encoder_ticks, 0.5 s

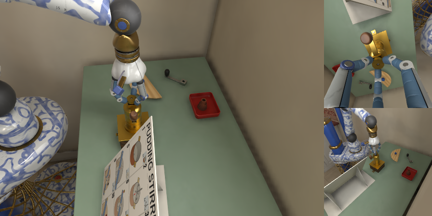R joints 36 9 -8 99 1 72 -140, 358 -276 202, 0 0 -100, -10 99 0, 26, tips 0 -22 147, 18 10 147, -18 11 147. Torso joints 489. Base. Camera 83 -666 699, 48 45 -75, 72 -69 4
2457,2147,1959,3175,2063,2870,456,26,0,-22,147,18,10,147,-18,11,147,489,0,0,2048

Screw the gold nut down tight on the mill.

2410,2148,1907,3176,2070,2867,1066,9,0,-9,141,4,2,139,-3,2,139,489,0,0,2048
